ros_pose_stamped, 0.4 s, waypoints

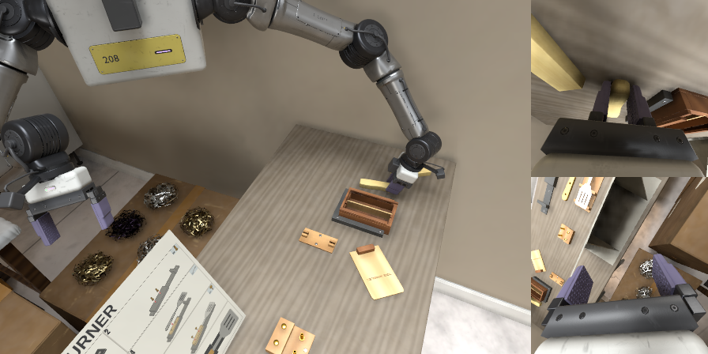R 471 -125 337, 48 12 -87, 3 -99 -12, 94. L 242 660 23, -13 -25 -96, 88 -48 0, 28. Base. Camera 912 177 811, -71 8 -69, 18 98 -7
right_pose: {position: {x: 0.4705, y: -0.1254, z: 0.3367}, orientation: {x: -0.966, y: 0.000, z: -0.250, w: 0.062}}
right_gripper: {position: 0.0940}
left_pose: {position: {x: 0.2423, y: 0.6595, z: 0.0235}, orientation: {x: 0.852, y: 0.504, z: -0.122, w: 0.073}}
left_gripper: {position: 0.0283}
base: {forward: 0.0000, left: 0.0000, turn_left: 0.000}

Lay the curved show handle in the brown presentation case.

left_pose: {position: {x: 0.2430, y: 0.6573, z: 0.0643}, orientation: {x: 0.836, y: 0.531, z: -0.116, w: 0.073}}
left_gripper: {position: 0.0001}
base: {forward: -0.0002, left: -0.0002, turn_left: 0.000}
